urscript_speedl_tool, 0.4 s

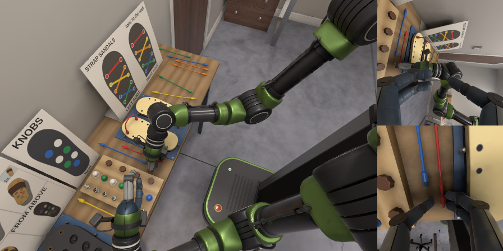R -97 747 259, 0 100 0, 37 0 93, 21, tips 0 -19 145, 12 19 147, -12 19 147. L -131 536 146, -6 27 96, 6 -96 27, 27, tips 0 22 129, 12 -21 131, -12 -21 131. Base. Camera 1586, 3 87 49, 100 -3 0

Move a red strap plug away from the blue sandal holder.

speedl(in_tool([0.000, 0.000, 0.004, 0.00, 0.00, 0.00]), a=5) # right
rq_move(221) # right
set_thumb([0.000, 0.013, 0.000]) # right
set_index([0.000, -0.009, 0.000]) # right
set_middle([0.000, -0.009, 0.000]) # right
speedl(in_tool([0.000, 0.000, 0.000, 0.00, 0.00, 0.00]), a=5) # left
rq_move(201) # left
set_thumb([0.000, 0.000, 0.000]) # left
set_index([0.000, 0.000, 0.000]) # left
set_middle([0.000, 0.000, 0.000]) # left
set_base([0.000, 0.000, 0.000])
